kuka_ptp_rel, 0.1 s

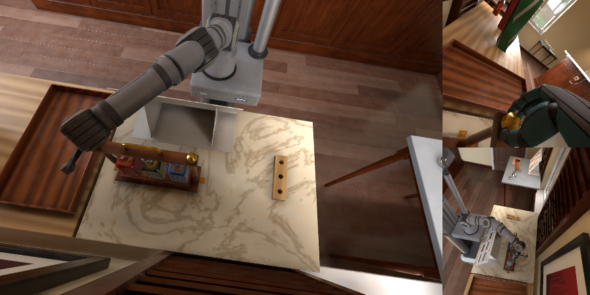R joints 4 58 -47 44 1 87 88, 515 -297 253, 0 0 -100, -51 -86 0, 23, tips 12 21 104, 21 56 105, 4 57 106. Torso joints 574. Base. Camera 705 44 802, -39 2 -92, -13 99 8

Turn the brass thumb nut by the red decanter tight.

PTP_REL {A1 -1.98, A2 -5.50, A3 1.13, A4 8.64, A5 -2.01, A6 -9.98, A7 -8.30}
GRIP(26.7)
SET_thumb({thumb_x 0.0, thumb_y -1.5, thumb_z 0.0})
SET_index({index_x 0.2, index_y 1.9, index_z -0.1})
SET_middle({middle_x -0.1, middle_y 1.3, middle_z 0.1})
